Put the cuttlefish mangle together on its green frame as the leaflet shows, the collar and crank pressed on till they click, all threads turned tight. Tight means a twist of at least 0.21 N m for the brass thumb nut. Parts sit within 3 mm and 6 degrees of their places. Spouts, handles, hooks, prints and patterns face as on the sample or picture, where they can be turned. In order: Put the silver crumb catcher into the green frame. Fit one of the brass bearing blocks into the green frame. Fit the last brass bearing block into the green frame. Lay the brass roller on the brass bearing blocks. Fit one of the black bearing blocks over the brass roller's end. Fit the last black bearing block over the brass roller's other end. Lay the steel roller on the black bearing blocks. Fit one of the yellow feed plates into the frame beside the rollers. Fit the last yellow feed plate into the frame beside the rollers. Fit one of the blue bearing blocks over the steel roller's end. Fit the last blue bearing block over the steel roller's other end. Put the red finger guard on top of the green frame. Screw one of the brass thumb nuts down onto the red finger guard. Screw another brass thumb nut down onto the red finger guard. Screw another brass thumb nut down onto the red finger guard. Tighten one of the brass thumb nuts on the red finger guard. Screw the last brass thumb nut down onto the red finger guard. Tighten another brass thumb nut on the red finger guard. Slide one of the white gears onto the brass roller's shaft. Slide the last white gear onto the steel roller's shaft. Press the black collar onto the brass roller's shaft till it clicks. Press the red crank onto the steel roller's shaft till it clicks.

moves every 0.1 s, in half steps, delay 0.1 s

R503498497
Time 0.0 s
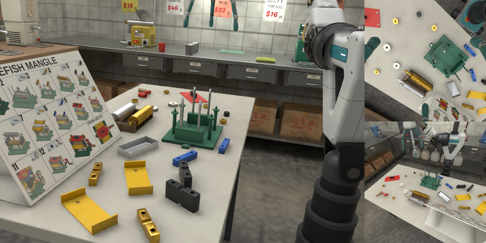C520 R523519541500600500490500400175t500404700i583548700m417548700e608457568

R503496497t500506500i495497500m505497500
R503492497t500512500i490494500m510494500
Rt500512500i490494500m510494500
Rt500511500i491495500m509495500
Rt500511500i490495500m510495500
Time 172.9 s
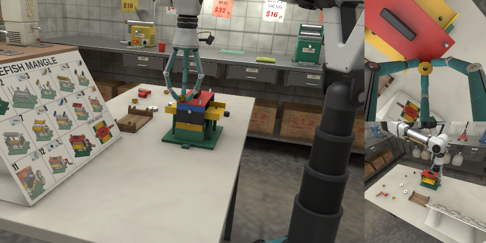C520 R502570487500600500497500400025t500482699i516510700m483508699e517474571

R504498498500410500500t500498500i501501500m498501500e502500504
R504498498500382500500t500498500i502500500m498501500
R503498500500364500500
R503498500500356500500t500499500i502501500m499501500
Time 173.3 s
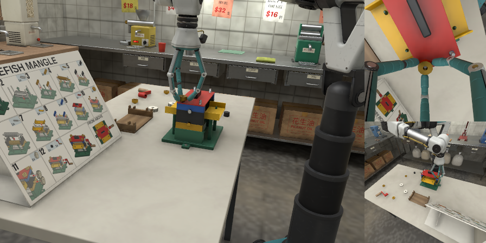C520 R501570487500600500552500414029t500479699i518511700m481510699e517474571

R501498499500356500500t500498500m499501500
R503498497500356500500m499501500e500508503
R503498497501356501500i501500499
R504498498499354501500i501500500
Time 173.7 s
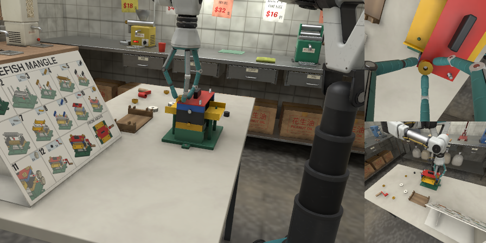C520 R501570487501600500599499486033t500477699i519512700m480511699e517475571

R504498498499354501500m500501500e502504504
R503498500500354500500
R503498497500356500500
R503498497500356500500
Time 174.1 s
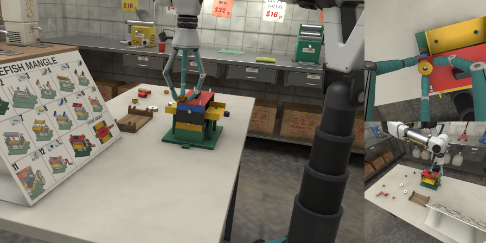C520 R501570487500600500572500569034t500477699i520512700m480512699e517476571

R504498498500356500500e502506507
R503496500499354501500
R504496498500354500500
R504498498500356500500e502504507
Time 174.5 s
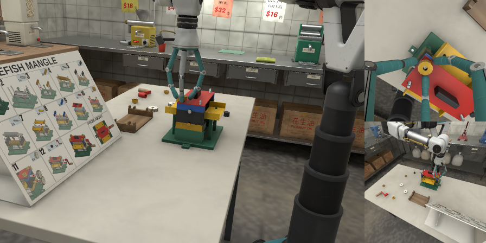C520 R502570487500600500491500600034t500477699i520512700m480512699e517477572

R504498498500356500500
R503498500500356500500
R503498500500356500500
R503498500500356500500e502502504
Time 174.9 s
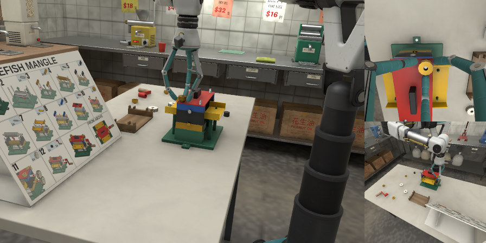C520 R502570487500600500417500555034t500477699i520512700m480512699e517478572

R501498499500354500500
R501496499500354500500
R503498500500354500500
R503498500500364500500e502504504
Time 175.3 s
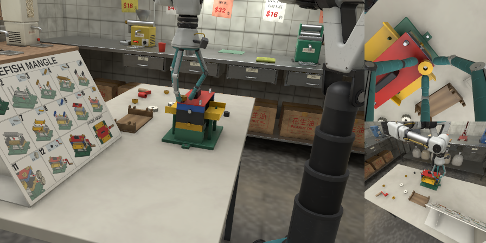C520 R502570487500600500405500469034t500477699i520512700m480512699e517479572

R503498500500406500500
R503496497500452500500
hold
hold
